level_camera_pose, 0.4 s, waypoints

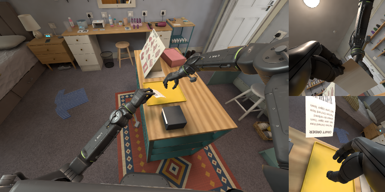R 158 454 463, 0 100 0, -97 0 23, 28, tips 13 19 105, 17 60 105, 3 60 105, -10 60 102, -23 62 92. L 39 395 357, 71 30 63, -21 95 -22, 0, tips 12 -35 103, 20 -41 105, 5 -41 105, -8 -35 47, -18 -35 43. Base. Camera 1405, 0 76 65, 100 0 0
R540614366500600500403500523028t500500500i500500500m500500500r500500500l500500500 L510599339571530563479595478000t500500500i500500500m500500500r500500500l500500500 B500500500

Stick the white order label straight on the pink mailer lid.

R540614366500600500403500523029 L506598348544534583486594469000t506464475i492521487m498519486
